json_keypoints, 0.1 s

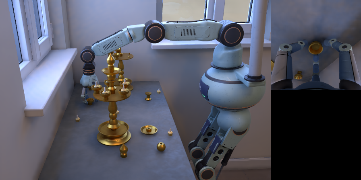R 701 5 30, 3 -1 -100, 100 1 3, 52, tips 0 -34 147, 30 17 146, -29 17 147. Base. Camera 525 1345 648, -5 -92 -39, -100 5 -1
{"arm": {"points": [696.8, 6.5, 150.4, 664.8, 4.9, 29.4, 736.4, 5.9, 31.6], "thumb": [0.0, -33.7, 146.9], "index": [29.6, 16.6, 146.4], "middle": [-29.3, 17.2, 146.6]}, "base": [0.0, 0.0, 0.000]}

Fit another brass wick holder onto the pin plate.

{"arm": {"points": [696.2, 6.6, 150.0, 664.5, 5.0, 28.9, 735.7, 6.1, 31.2], "thumb": [0.0, -33.8, 146.9], "index": [29.7, 16.6, 146.3], "middle": [-29.3, 17.3, 146.5]}}
